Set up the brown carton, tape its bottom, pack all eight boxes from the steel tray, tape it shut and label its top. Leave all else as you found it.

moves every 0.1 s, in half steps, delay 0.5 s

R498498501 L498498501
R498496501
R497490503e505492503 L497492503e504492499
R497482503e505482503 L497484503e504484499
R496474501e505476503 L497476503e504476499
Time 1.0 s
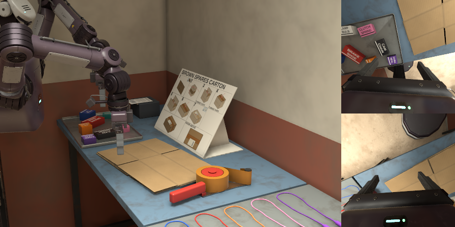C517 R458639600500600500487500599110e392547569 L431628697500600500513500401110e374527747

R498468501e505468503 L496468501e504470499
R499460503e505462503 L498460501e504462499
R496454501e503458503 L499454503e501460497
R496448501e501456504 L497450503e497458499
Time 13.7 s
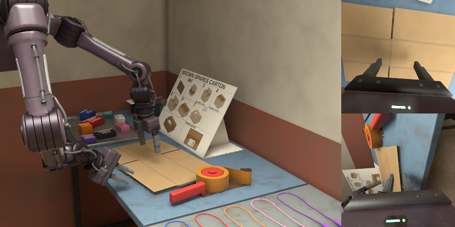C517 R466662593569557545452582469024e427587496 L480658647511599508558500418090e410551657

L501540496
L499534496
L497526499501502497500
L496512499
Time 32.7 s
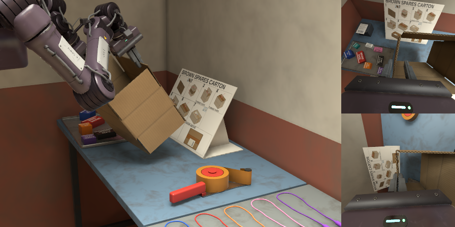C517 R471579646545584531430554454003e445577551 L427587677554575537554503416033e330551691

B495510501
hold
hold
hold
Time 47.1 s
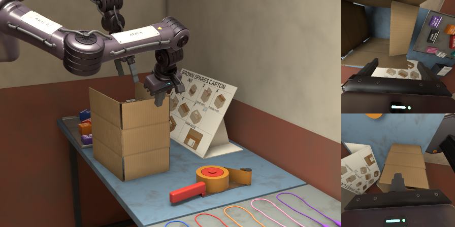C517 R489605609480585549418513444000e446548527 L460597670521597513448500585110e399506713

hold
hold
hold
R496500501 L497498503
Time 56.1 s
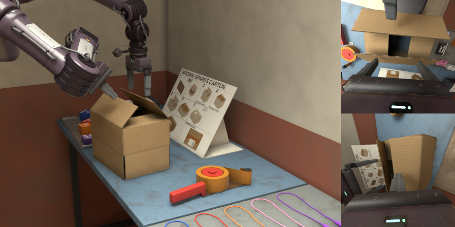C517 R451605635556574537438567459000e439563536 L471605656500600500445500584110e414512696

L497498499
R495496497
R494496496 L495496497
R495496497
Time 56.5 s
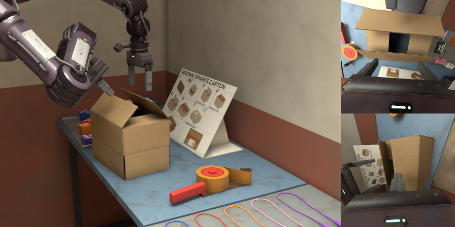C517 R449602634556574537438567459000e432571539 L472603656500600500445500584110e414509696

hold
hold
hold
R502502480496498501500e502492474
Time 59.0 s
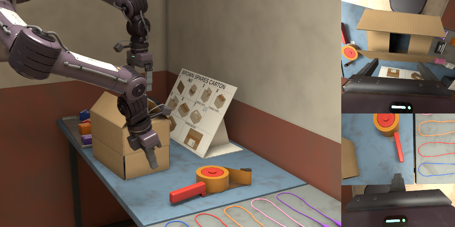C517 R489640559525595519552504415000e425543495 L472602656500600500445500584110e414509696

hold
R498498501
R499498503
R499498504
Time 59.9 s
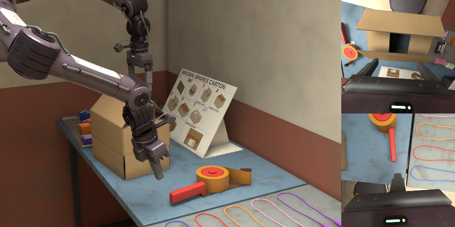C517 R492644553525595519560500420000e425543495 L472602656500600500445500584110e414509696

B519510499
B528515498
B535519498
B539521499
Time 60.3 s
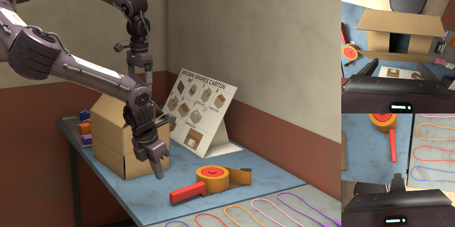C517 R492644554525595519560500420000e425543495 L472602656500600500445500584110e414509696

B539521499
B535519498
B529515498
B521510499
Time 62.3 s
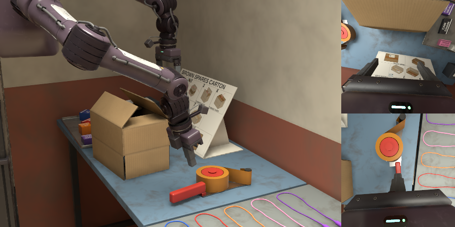C517 R516644576525595518559500419000e449543518 L497602678500600500446500584110e439509719

R496498501500500500532
hold
hold
R498498501
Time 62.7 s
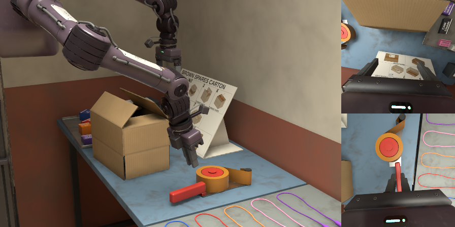C517 R517644576525595519559500419021e449543518 L497603679500600500446500584110e439509719

hold
hold
R502516506490500509500
R507538508483500520500
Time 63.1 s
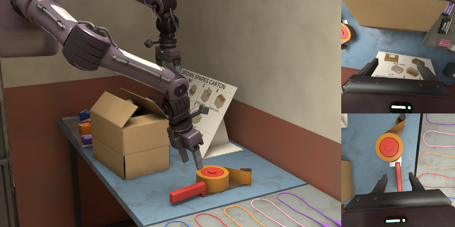C517 R517644576525595519559500419060e450543518 L497602679500600500446500584110e439509719

R511554515478500530500
R511560515477500533500
R506558513482500523500
R499556504490500509500
R496552499
R493546498
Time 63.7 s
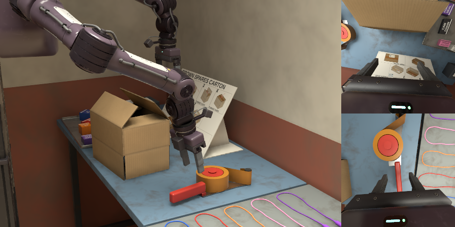C517 R518648577518598513559500419060e455546525 L497602678500600500446500584110e439509719

R496538499
R499530503
R499518503
hold
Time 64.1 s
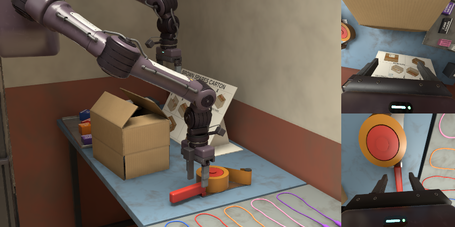C517 R520662579500600500559500419060e465554545 L498603679500600500446500584110e439509719

hold
R496496501500500500500
R496496501
R496496501
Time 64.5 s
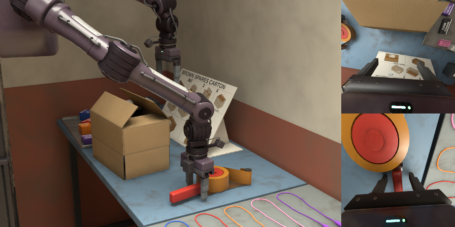C517 R520672579500600500559500419060e465558552 L497602678500600500446500584110e439508719

R496496501500500500460
R496496501500500500460
R496496501500500500460
hold
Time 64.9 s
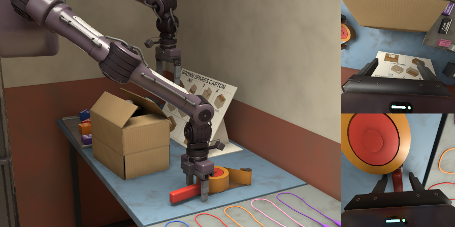C517 R520673579500600500559500419060e465559553 L497602679500600500446500584110e439508719

hold
R496498501500500500460
R496498501500500500470
hold
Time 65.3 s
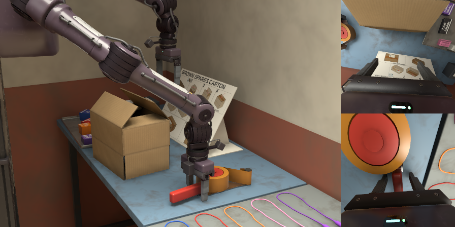C517 R520672579500600500559500419060e465559553 L497602679500600500446500584110e439508719

hold
hold
hold
hold
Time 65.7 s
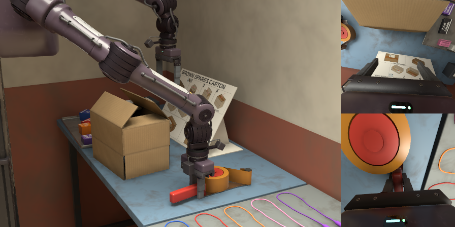C517 R520672579500600500559500419022e465559553 L497602678500600500446500584110e439508719

R496494501
R496472501
R496446501
R499418503
R496398501503504497500
R500394506519524488500e477456415
R501396510537544478500e451460392
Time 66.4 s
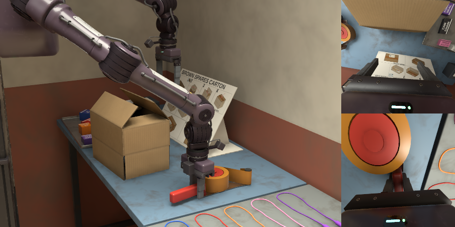C517 R520672579500600500559500419022e465559553 L497602679500600500446500584110e439509719

R501404508551558475500e426466387
R503412510560566479500e418466400
R503422510567570485500e422466420
R506426513568568491500e430464438
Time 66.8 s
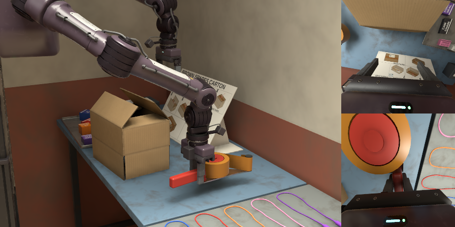C517 R520657579500600500558500419022e464552542 L497602678500600500446500584110e439508719

R506430513570564496500
R507432510572562502500
R507434508576558507500
R509432508577552511500
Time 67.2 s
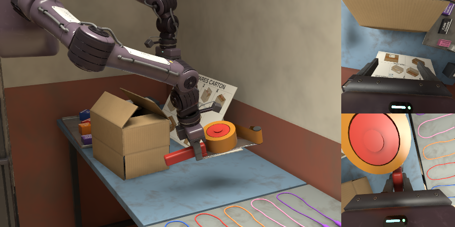C517 R520637580523593529522524405022e449543518 L497602678500600500446500584110e439508719

R509430508578548515500
R511430507579544519500
R511430509581538523500
R514430510582534526500
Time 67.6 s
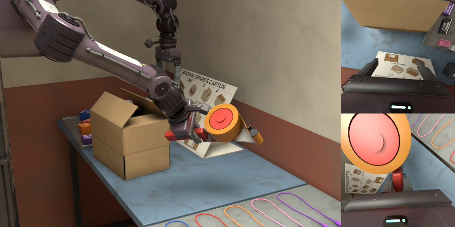C517 R522622582546569555478569431022e435535507 L497602679500600500446500584110e439509719

R517432513583528530500
R519434515582522535500
R522434516582516539500
R526436521580510542500
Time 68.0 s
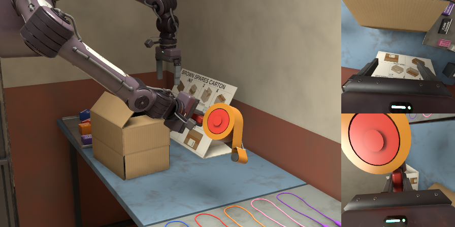C517 R524608584563539567451587495022e431532504 L497602678500600500446500584110e439509719

R531444524572506542500e513530515
R531452526562504543500
R527462525545502536500
R517476522529500524500
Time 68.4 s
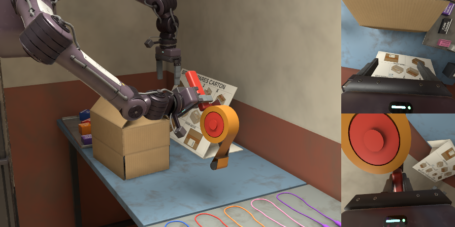C517 R529594586572512568438555556022e430536505 L497602679500600500446500584110e439509719

R508488512514500512500
R501494504503500503500
R496496501
hold
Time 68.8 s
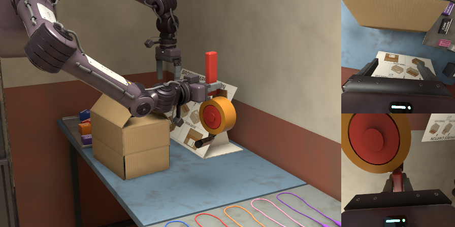C517 R536582591575498566434493574022e432542507 L497602679500600500446500584110e439509719

B499501500
B495507496
B487517489
B479529482
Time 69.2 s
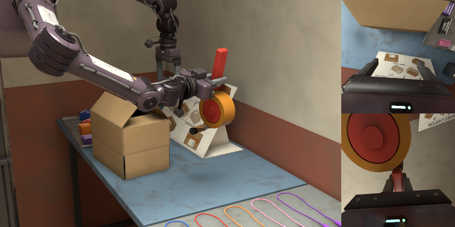C517 R539579594575498566435475572022e433544508 L497602679500600500446500584110e439509719

B472539477
B468545473
B467546472
B469542474
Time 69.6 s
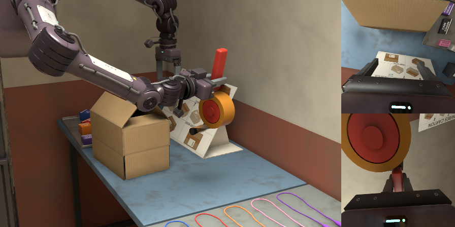C517 R539580593575498566436475573022e431543509 L497603678500600500446500584110e438509720

B474535478
B482525484
B491514491
hold
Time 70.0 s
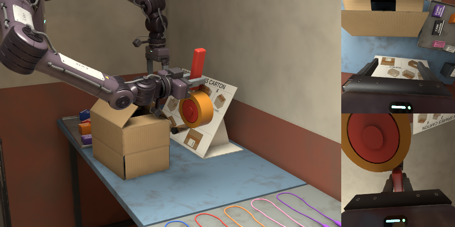C517 R520579595579498561441476577022e408543517 L484602683500600500452500588110e429508729

hold
hold
hold
hold
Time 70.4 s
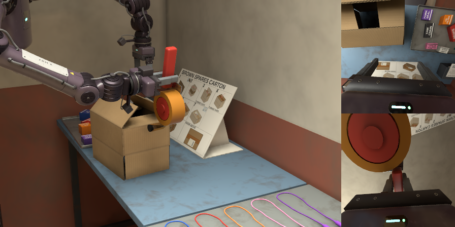C517 R502579598583498555446476581022e386544528 L472602688500600500458501591110e422509735

hold
hold
hold
hold
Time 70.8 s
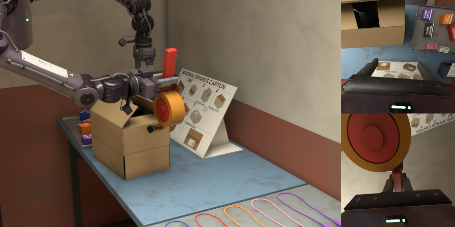C517 R503580597584498555447475581022e384544529 L474603687500600500459500591110e422509736

hold
R494496500 L489494491495486497470
R493496498 L481488481491470497500
L478486471484452497500
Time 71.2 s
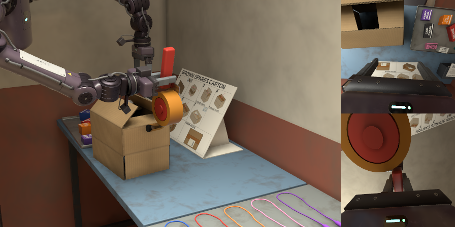C517 R501579598584498555447476581022e384543528 L472602688500600500458500591110e421509737

L476488464480436498500
R496496501 L476490457477426499500
L477492453473422500500
L475496454472420503500
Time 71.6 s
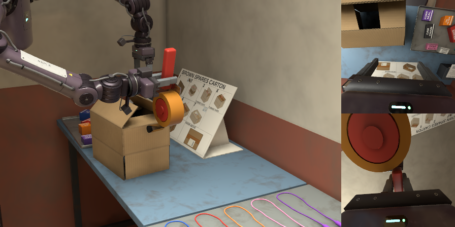C517 R502580597584498555447476581022e384543528 L472602686501600498455502589110e421509737

L473500454471420507500e486534523
L470504453470422510500
L470508453470424510500
L469512455470428512500
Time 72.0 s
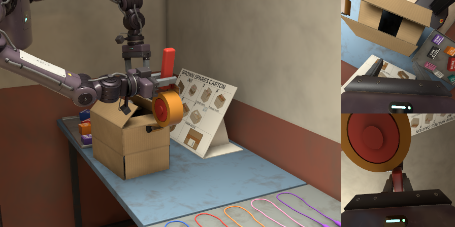C517 R502580597584498555447476581022e384543528 L468600678506599486420513559080e418514744

L468516460472436511500
L471516469478452509500
L476514478485468507500
L486506488492484502500
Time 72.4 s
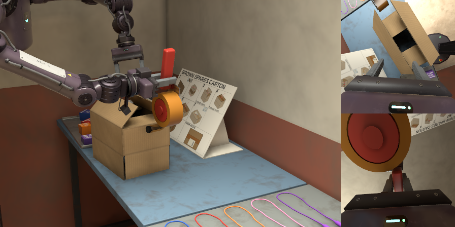C517 R502580597584498555447475581022e384543528 L462600667515594471401516499080e414522751

hold
hold
hold
hold
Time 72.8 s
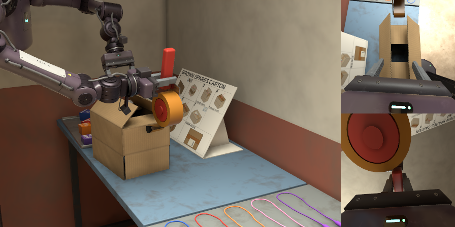C517 R502580597584498555447476581022e384543528 L456603658524589462413503451080e411532753

hold
R495494504 L496500506
hold
hold
hold
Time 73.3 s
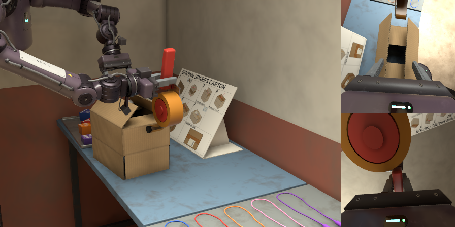C517 R502580597584498555447476581022e384543528 L455604656526588461416500445080e411534753

R497496503 L499522503
R496498506 L499544504e497516497
R494518513 L497554505e496518495
R489542518 L497558505
R484556522501500502500 L497558505
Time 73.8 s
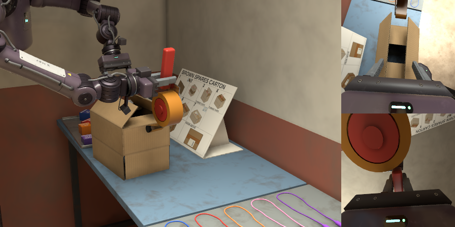C517 R502579597584498555447476581022e384543528 L455605657526588461416500445080e411534754

R486554521501502504500 L497556505
R485536524 L497550505
R483514526 L495544504
R483502526 L495530504
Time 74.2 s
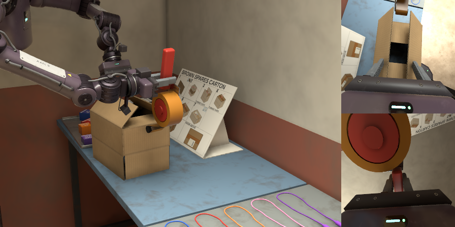C517 R501581598584498555446476581022e384544529 L455612657526588461416500445080e410537753

R483498526
R489498518
hold
hold
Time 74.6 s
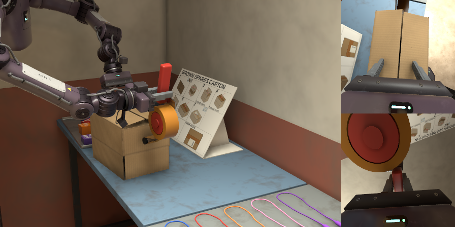C517 R498593603584499554448474581022e384552532 L456623657526588460416500445079e409542752

hold
R494482508
R493466511
R494460508508498504500
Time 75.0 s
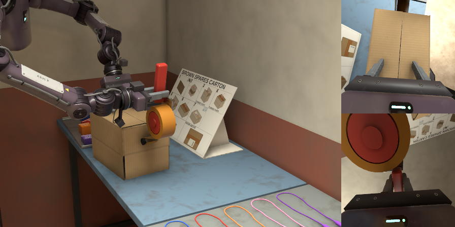C517 R496593606585499553448478582022e384553533 L456624657526588460416500445079e408543752

R496458508
R496458508
R496458508
R497458505505498503500
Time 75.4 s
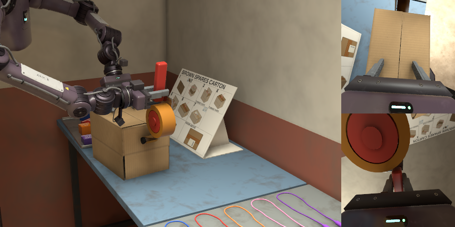C517 R496591606585499553448478582022e384552533 L456624657526588460416500445079e408543752

R499456504504498501500
R496462508502498499500
R492472513
R490484516497500499500
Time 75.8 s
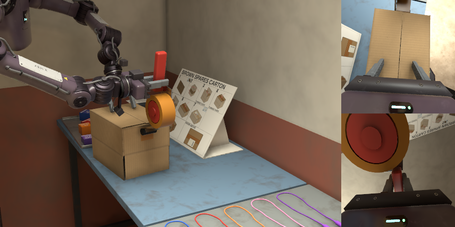C517 R496583607584499554448477582022e383548530 L456624657526588460416500445079e408543752

R489498518
R492510513
R496514506
R498510501
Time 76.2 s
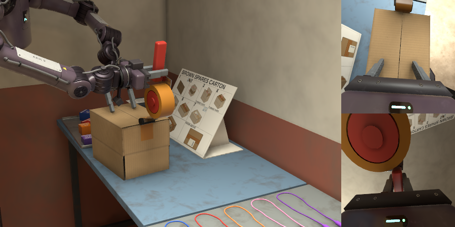C517 R495575608584499555447476581022e383543528 L456624657526588460416500445079e408543752

R497508503
R489504518495500497500
R477502534
R467502548492500496500
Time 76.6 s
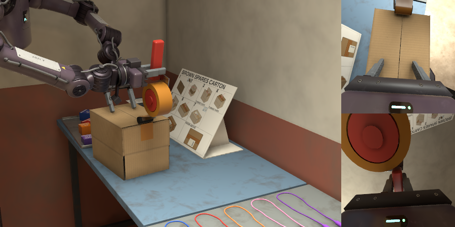C517 R493576610584499555447477581022e383543528 L456624657527588460416500445079e408543752

R462502558490500495500e505520509
R457500564490500495500e506524513
R460502559490500495500e504528513
R474502538
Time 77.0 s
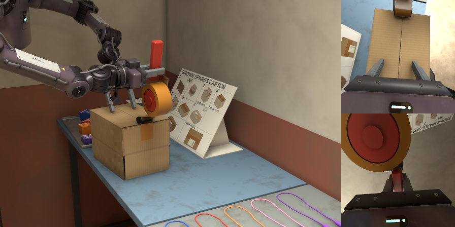C517 R492576613584498554447478582022e383544529 L456624657526588460416500445079e408543752

hold
hold
hold
L497492505501502504460
